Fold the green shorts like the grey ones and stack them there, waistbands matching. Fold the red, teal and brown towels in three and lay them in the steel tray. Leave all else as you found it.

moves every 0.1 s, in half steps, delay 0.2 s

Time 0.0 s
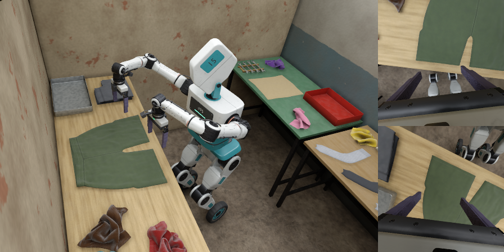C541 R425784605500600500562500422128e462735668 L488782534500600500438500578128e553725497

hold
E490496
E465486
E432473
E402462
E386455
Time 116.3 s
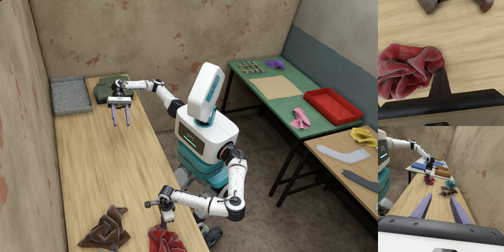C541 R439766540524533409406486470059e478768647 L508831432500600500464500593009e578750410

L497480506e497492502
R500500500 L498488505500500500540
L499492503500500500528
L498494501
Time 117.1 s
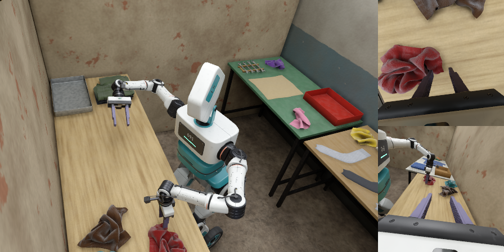C541 R439766540524533409406486470059e478769647 L507825434500600500464500593050e578746411

L500504500497500499500
L501508497494500497497
L501514497491502496500
L500518496488500495500
L501522497488500495500
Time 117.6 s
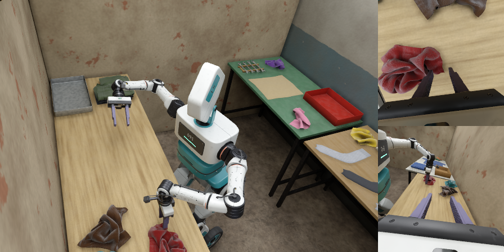C541 R439766540524533409406486470059e478769647 L507826433501600497464504593050e577746411

L501522497491500496500
L501520497494500497500
L501518497495500498500
L500514500497500499500
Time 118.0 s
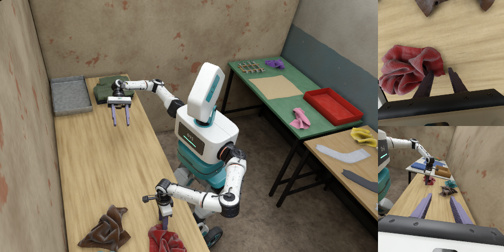C541 R439766540524533409406486470059e478769647 L507831433505599489464512593047e572747412

L501510502
hold
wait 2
L500506500500500500492
hold
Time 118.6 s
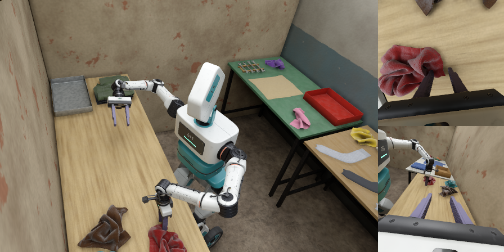C541 R439766540524533409406486470059e478769647 L507833433505599487464514592047e570748412

hold
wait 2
L501506502502500499500
L502506499502500499493
L503506496
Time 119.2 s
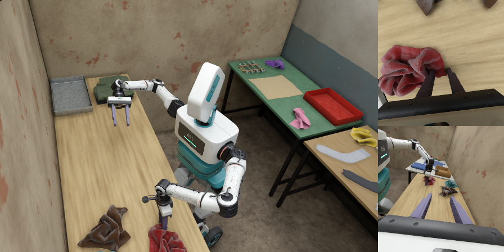C541 R439766540524533409405486470059e478769647 L507833433505599486464515592039e570748412

L504506495503500501493
L505506493
L505506493502500499493
L505508493
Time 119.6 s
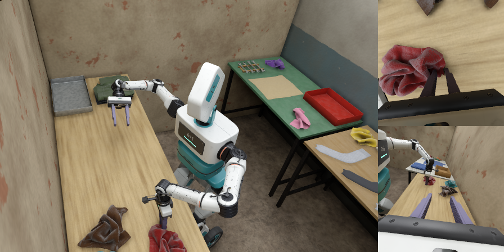C541 R439766540524533409406486470059e478769647 L507833432505599487464514592026e571748412

L505508493502500499493
L506508490
L505508493502500499494
L507508492500500500494
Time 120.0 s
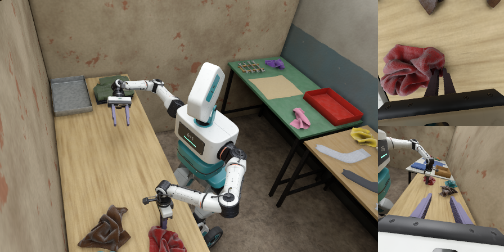C541 R439766541524533409406486470059e478769647 L508832431505599487464514592012e572748412

L506508490
L508508489
L506508490
hold
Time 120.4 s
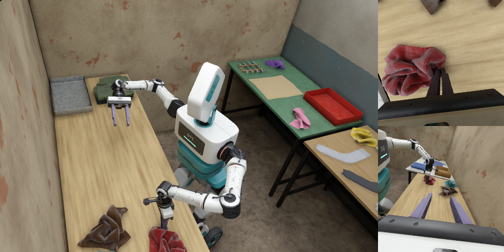C541 R439766541524533409406486470059e478769647 L508832429504599486465514592006e573748411

hold
hold
L503498498502500499500
L503484498503502498500e503488501
L502464499503504501490e510478501
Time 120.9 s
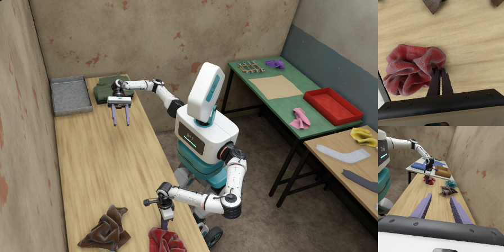C541 R439766541524533409406486470059e478769647 L509832428504599486465514592006e574748411

L500446500504508503500
L498430501504512503500
L498416501503514505500
L498408501501516506500
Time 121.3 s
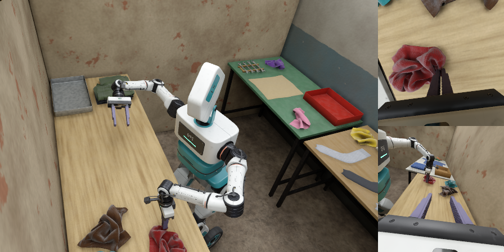C541 R439766540524533409406486470059e478768647 L509827428504599488467513594005e577744411

L499406503501518506500e524466505
L497406504501520506500e523462508
L497404504499520507500
L496404505497522511500
